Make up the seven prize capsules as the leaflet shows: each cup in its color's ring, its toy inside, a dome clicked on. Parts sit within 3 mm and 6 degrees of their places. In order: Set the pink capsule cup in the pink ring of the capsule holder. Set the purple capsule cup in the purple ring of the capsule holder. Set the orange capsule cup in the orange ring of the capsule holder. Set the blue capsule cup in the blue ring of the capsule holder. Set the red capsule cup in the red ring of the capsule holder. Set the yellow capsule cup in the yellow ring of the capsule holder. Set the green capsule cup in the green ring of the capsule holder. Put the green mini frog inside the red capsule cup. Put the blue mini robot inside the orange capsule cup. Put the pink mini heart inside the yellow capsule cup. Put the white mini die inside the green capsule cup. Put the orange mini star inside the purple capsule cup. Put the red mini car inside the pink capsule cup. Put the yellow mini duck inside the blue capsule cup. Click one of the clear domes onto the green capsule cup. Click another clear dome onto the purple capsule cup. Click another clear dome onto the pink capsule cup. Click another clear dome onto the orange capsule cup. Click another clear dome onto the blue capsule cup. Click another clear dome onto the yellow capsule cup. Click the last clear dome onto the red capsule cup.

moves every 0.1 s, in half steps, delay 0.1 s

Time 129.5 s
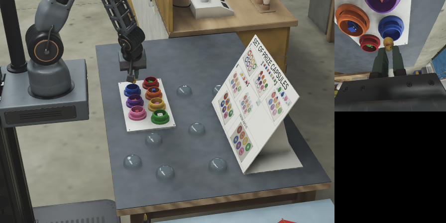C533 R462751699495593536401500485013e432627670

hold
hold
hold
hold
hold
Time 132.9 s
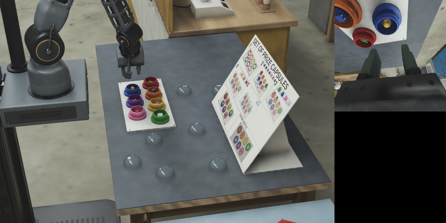C533 R461750703495593537401500485044e430626671

R506478473
R514478439498498501500
R524484406494496501500
R529492389491496500500
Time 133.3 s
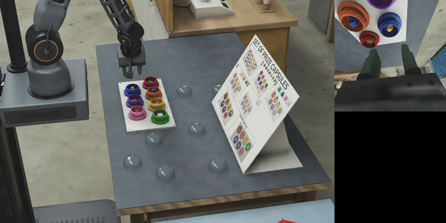C533 R464746691494593535401500483044e427624664

R530496384488496499500
R529500382488496499500
R528502380488496499500
R530502380488494497500
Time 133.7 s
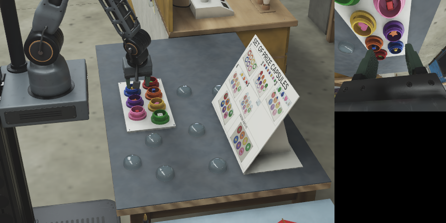C533 R470745665494596529402500480065e428624655

R529502382486494498500
R531502381486494498500
R531502381486494498500
R530500380486494498500
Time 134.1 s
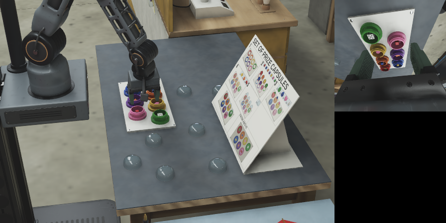C533 R476745640495598520403500476075e431627646

R530500380486496498500
R531500381486496498500
R531502381487494495500
R531502381488494497500
